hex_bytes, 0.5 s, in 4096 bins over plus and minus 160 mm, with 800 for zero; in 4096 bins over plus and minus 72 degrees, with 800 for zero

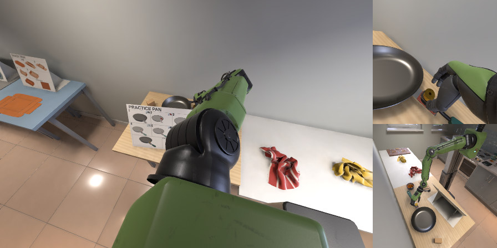R 72 704 665, -8 99 12, -2 -13 99, 46, tips 15 16 124, 24 77 126, 6 77 125, -10 40 66. Base. Head -74 56. Camera 803, 0 83 56, 100 0 0

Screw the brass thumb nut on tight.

8279D068B83E6CA54485F800800800800800800800800800800800800800800800800800
